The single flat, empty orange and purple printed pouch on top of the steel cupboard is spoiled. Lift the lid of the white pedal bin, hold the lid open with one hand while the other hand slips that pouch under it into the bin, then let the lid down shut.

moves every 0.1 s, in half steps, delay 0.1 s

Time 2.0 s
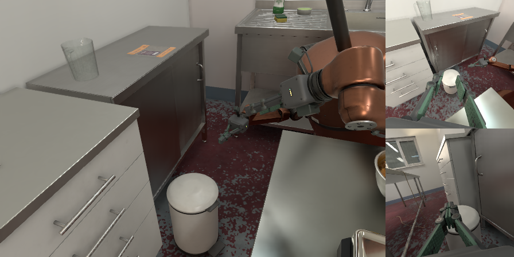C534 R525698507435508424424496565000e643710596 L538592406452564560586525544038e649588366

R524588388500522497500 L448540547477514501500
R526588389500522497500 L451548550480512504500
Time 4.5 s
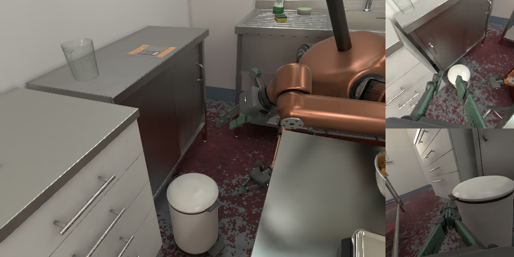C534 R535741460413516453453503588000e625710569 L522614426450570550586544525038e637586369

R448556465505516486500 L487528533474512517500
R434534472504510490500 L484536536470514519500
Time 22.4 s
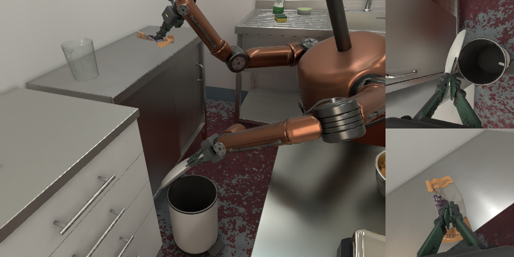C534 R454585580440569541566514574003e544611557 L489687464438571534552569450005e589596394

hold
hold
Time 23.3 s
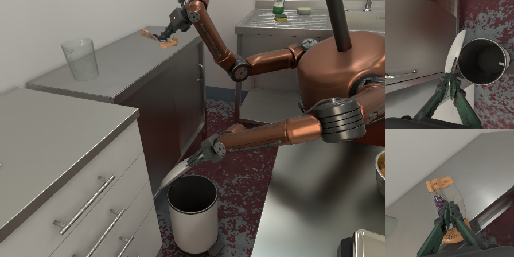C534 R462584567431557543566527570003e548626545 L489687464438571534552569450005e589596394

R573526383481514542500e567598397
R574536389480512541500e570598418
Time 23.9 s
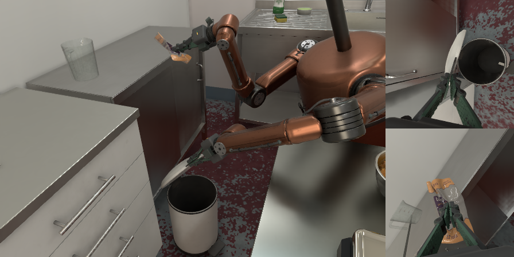C534 R480593539418539542557561555002e566650526 L489687464438571534552569450005e589596394

R568580408459506528500e580592472
R567586412458504524500e573590490
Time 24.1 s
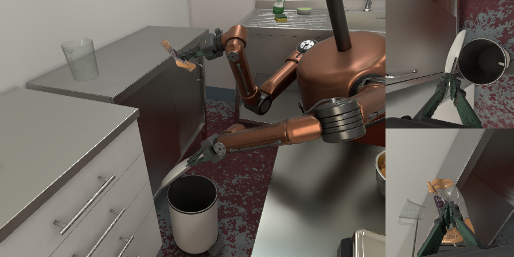C534 R485600531415535540552571548002e572658524 L489687464438571534552569450005e589596394

R566592419457504521500e567588503
R563598425454504518500e559584517
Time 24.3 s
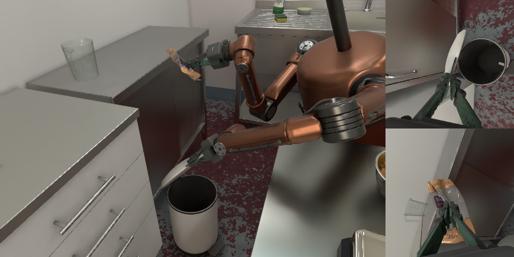C534 R491607524413533536546580538002e578665524 L489687464438571534552569450005e589596394

R561604428454504516500e561582522
R561608431453502512500e560578526
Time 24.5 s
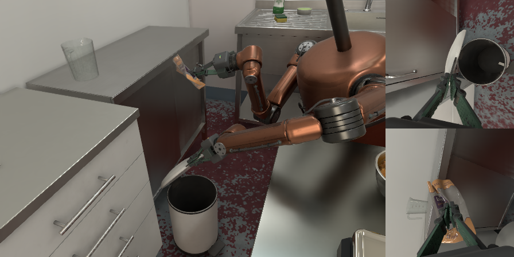C534 R496615517411533533542587527002e583672525 L489687464438571534552569450005e589596394

R558614434452502509500e563574526
R557616438452502506500e570570524
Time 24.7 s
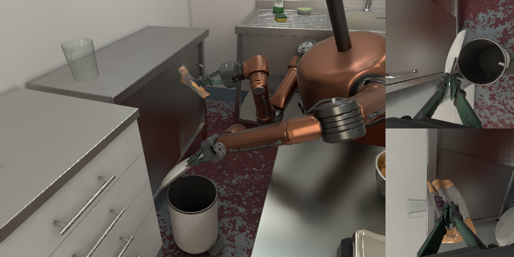C534 R501624512410533529539591515002e588679528 L489687464438571534552569450005e589596394

R554620441451504505500e564566530
R555620444451504502500e571562528
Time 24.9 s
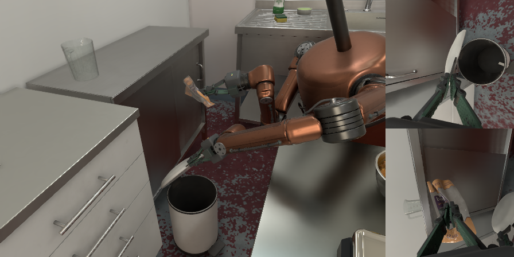C534 R505634506410535525537593502002e594685530 L489687464438571534552569450005e589596394

R553620446452504500500e575558526
R552620444452504500500e566554534
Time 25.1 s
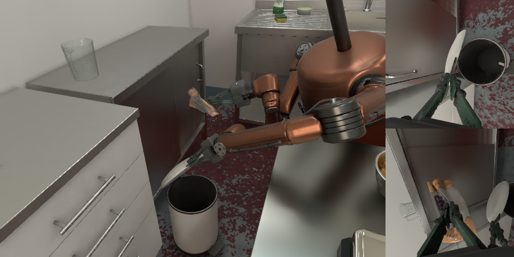C534 R510644502410537521536593489002e600690532 L489687464438571534552569450005e589596394

R550620443452504500500e566550534
R547622443452506497500e566546534
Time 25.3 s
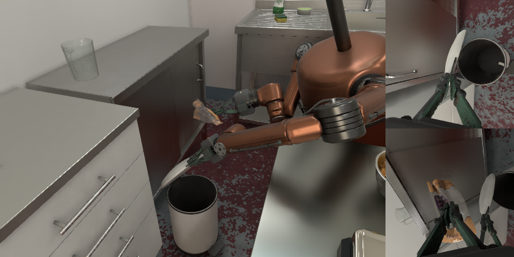C534 R514654497410539517535591476002e605694536 L489687464438571534552569450005e589596394

R547622440452506497500e556540539
R546622439452506497500e555536538
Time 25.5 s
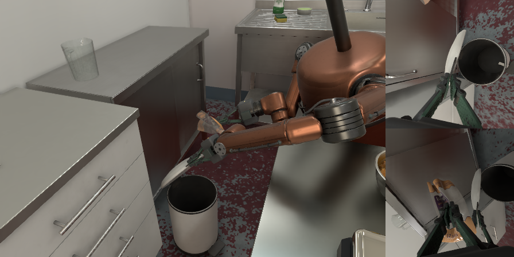C534 R518664492410542513535586463002e610698538 L489687464438571534552569450005e589596394

R541620438452506497500e559534533
R537622434452504497500e563530526
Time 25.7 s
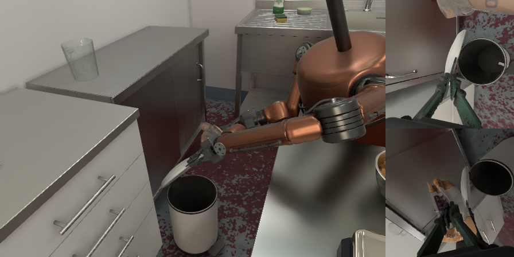C534 R521674487410543509534580451002e615700541 L489687464438571534552569450005e589596394

R529618427450502499500
R521614422451502502500
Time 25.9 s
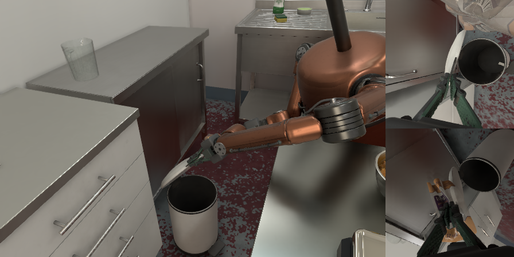C534 R524684482411545505533573440002e620703543 L489687464438571534552569450005e589596394

R496598417454498507500
R469580411458494514500
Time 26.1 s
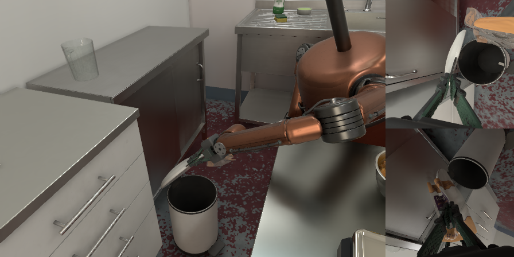C534 R526693475410544499532564430002e623704544 L489687464438571534552569450005e589596394

R434564421464492516500
R408556438467492513500
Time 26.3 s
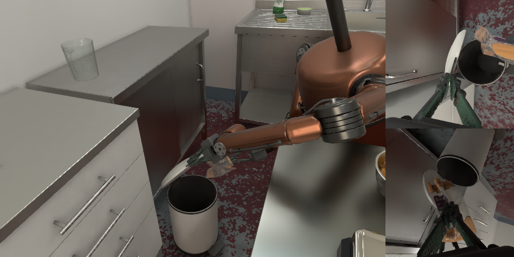C534 R523700468409540493530557424002e621703545 L489687464438571534552569450005e589596394

R400570468468496503500
R407588493468500491500e448490513
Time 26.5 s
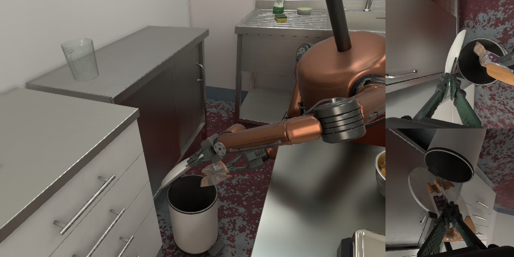C534 R515705463407535488530551419002e616702545 L489687464438571534552569450005e589596394

R420606512469506481500
R431614524470510474500
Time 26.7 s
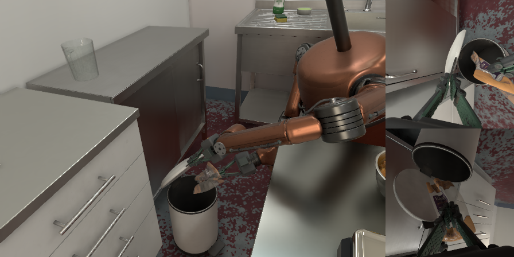C534 R508713462408537486530543415002e612702545 L489687464438571534552569450005e589596394

R441616531473514471500
R450612536474514469500
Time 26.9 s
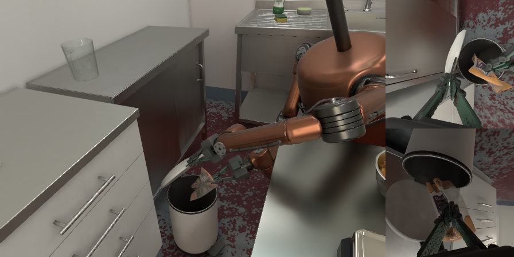C534 R502723464411543485531533411002e610701545 L489687464438571534552569450005e589596394

R460600534477514472500
R468588530481514476500
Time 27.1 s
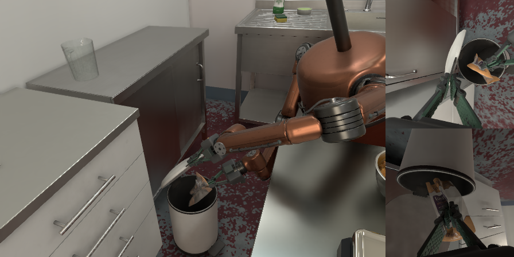C534 R498732467414549486529524407002e609700545 L489687464438571534552569450005e589596394

R476572524486512480500
R483556520490510484500
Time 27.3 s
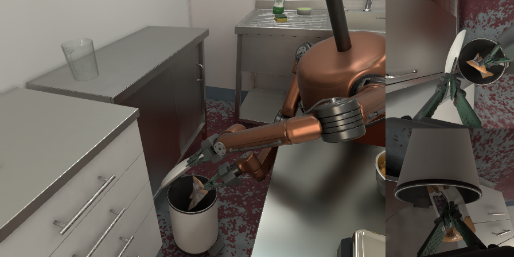C534 R496740469417554486527517405002e608699544 L489687464438571534552569450005e589596394

R489534512494506489500
hold
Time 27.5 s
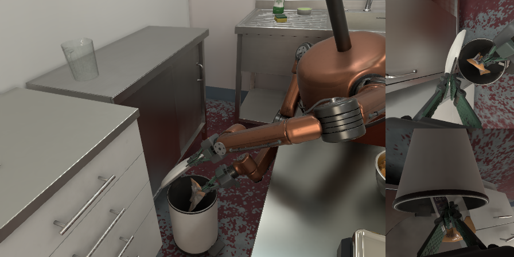C534 R494744471419558487525513404002e607699543 L489687464438571534552569450005e589596394

hold
hold
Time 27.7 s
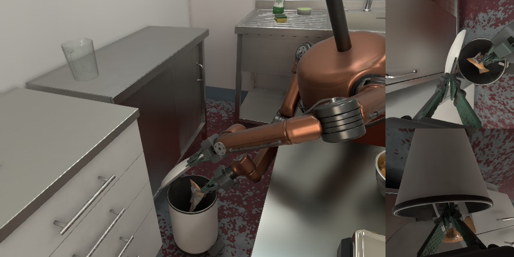C534 R494746471420559487524512404002e606698543 L489687464438571534552569450005e589596394

hold
R500498500500500500540
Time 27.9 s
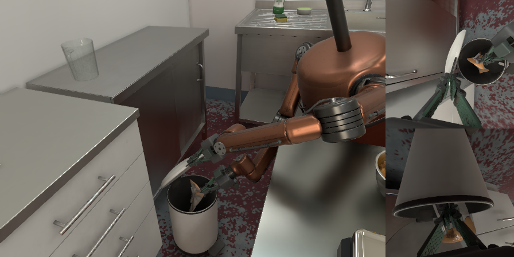C534 R494746471420559487524512404002e606698543 L489687464438571534552569450005e589596394

R500498500500500500540
R500498500500500500540
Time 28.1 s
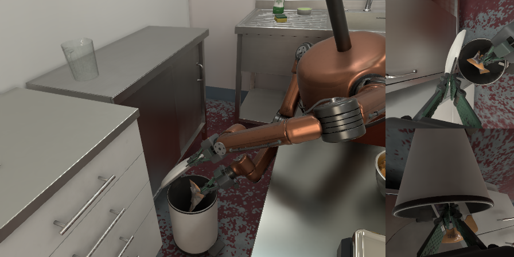C534 R494746471420559487524512404009e606698543 L489687464438571534552569450005e589596394

R500498500500500500540
R500498500500500500535
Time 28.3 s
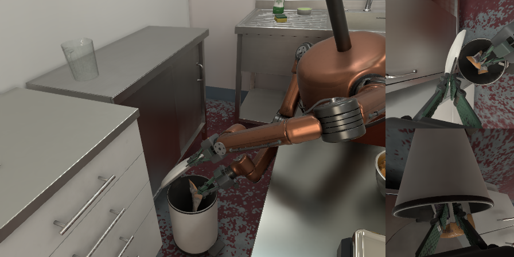C534 R494746471420559487524512404026e606698543 L489687464438571534552569450005e589596394

hold
hold
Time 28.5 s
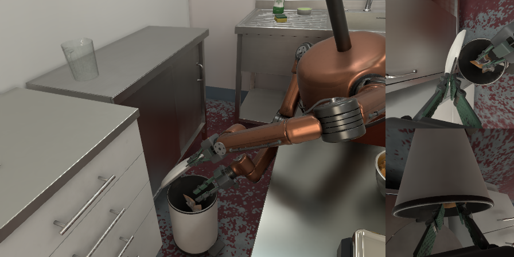C534 R494746471420559487524512404044e606698543 L489687464438571534552569450005e589596394

hold
hold
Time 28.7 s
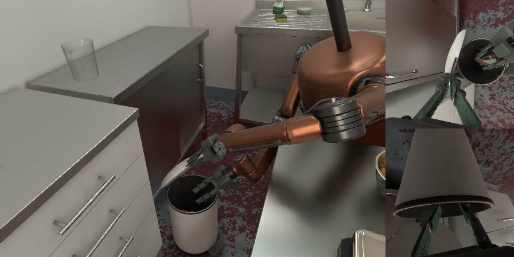C534 R494746471420559487524512404052e606698543 L489687464438571534552569450005e589596394

hold
hold
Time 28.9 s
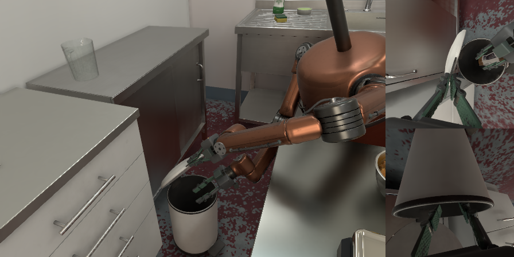C534 R494746471420559487524512404052e606698543 L489687464438571534552569450005e589596394

hold
hold
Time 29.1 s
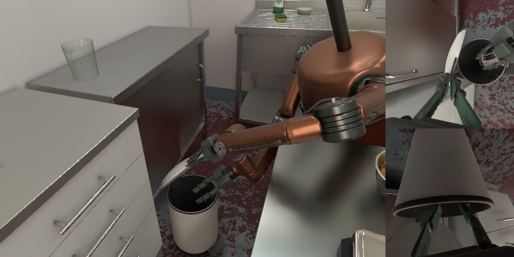C534 R494746471420559487524512404052e606698543 L489687464438571534552569450005e589596394

R502498501
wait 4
R503470500499500507460
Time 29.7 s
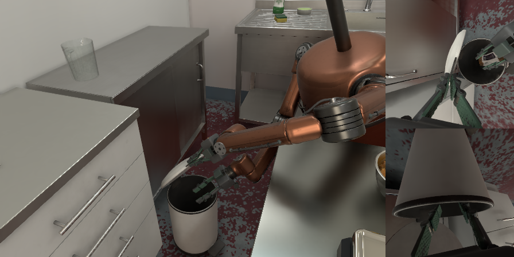C534 R494746471420559487524512404052e606698543 L489687464438571534552569450005e589596394

R507440498498502514460
R514408496497502521460e518514519
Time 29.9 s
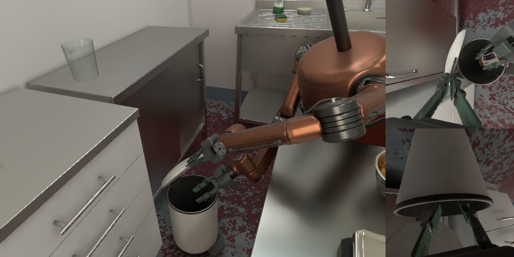C534 R494742471419556487524512404046e607699544 L489687464438571534552569450005e589596394

R520390496497502527460
R527378494498500530462
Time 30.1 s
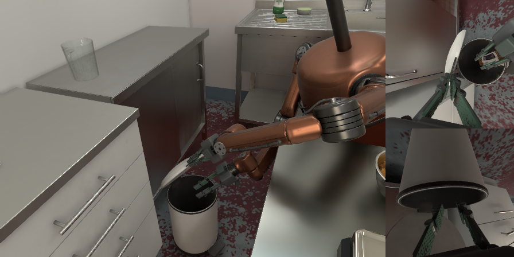C534 R495733471415551487523513403029e609700545 L489687464438571534552569450005e589596394

R534374495495498533500
R539374495494498534500
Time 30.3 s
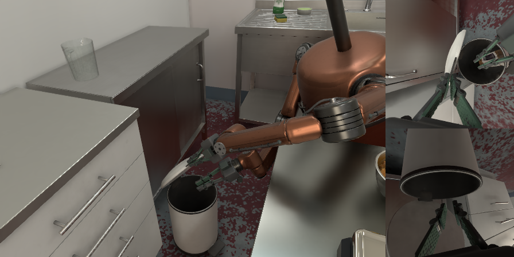C534 R498723470411543486522514403012e612702547 L489687464438571534552569450005e589596394

R542380497494496534500
R537386498494496532500
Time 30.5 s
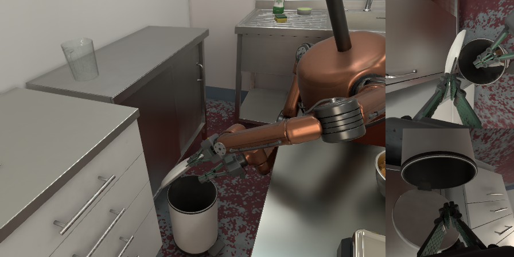C534 R501713470407534485521514403000e614703549 L489687464438571534552569450005e589596394

R524396500493496526500e506510527
R506412505494496522500
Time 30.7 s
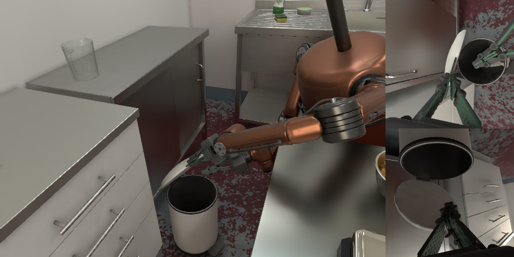C534 R504705470405526483521514403000e616704551 L489687464438571534552569450005e589596394

R491426508495498514500
R482446508496498510500
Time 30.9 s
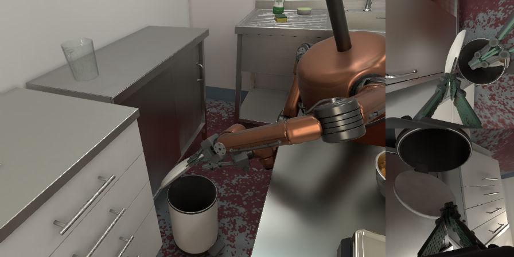C534 R504698470404522482522514403000e614705553 L489687464438571534552569450005e589596394

R478460507
R483478507
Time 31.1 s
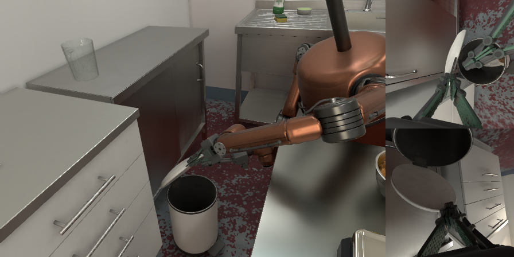C534 R502695471404520481522514403000e613704553 L489687464438571534552569450005e589596394

hold
hold
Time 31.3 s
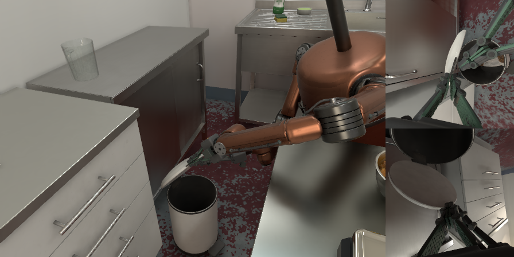C534 R501693471404519481522513403000e612704553 L489687464438571534552569450005e589596394

hold
hold
L500496500502500504540
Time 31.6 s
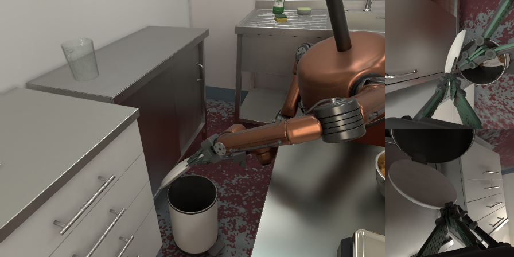C534 R501693471404519481522514403000e612704553 L489687464438571534552569450005e589596394

L500496500502500504540
L500496500502500504540
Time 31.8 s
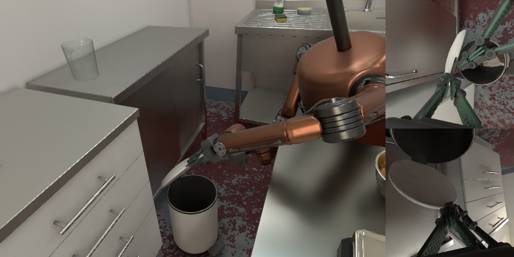C534 R501693471404519481522514403000e612704553 L489686464437570534551570450010e589596394

L504502498502500501538
hold
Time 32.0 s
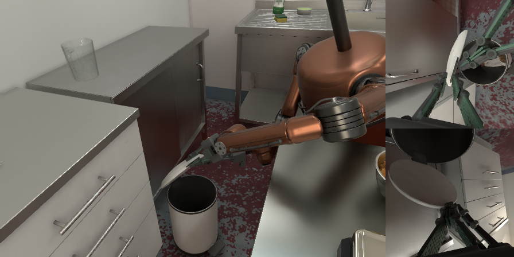C534 R501693471404519481522514403000e612704553 L489686464437570535551571450026e590596394

hold
hold
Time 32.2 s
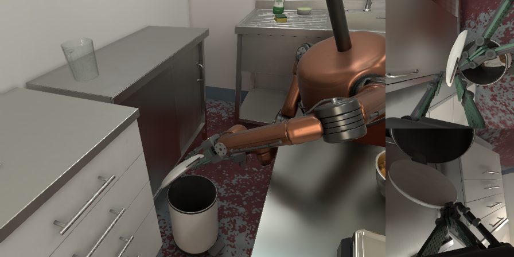C534 R501693471404519481522514403000e612704553 L489686464437569535550571450044e590596394

hold
L505492497
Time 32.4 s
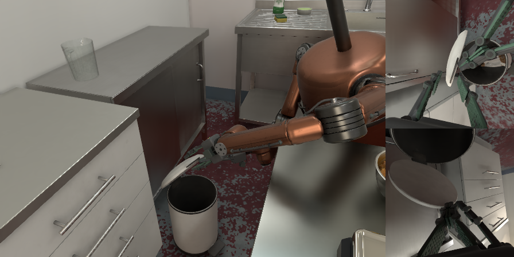C534 R501693471404519481522514403000e612704553 L489686464437569535550571450048e590596394

L518480489e518476489
R507504495501498498500 L531462482e530460481
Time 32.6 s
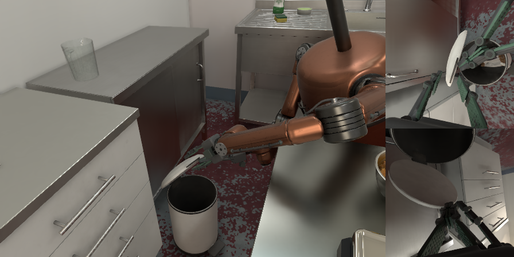C534 R501693471404519481522514403000e612704553 L490685463437569535550571450048e590595393

R517518483501496496500 L542446476500498500500
R529538470501494493500 L546434472501496496500
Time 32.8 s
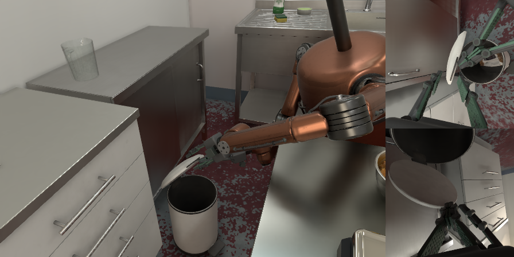C534 R501694471404520480523514404000e613704553 L493681461437569535550571451048e594591392

R540556458501492490500 L542424470502492494500
R545574452502490486500 L538420472504490493500
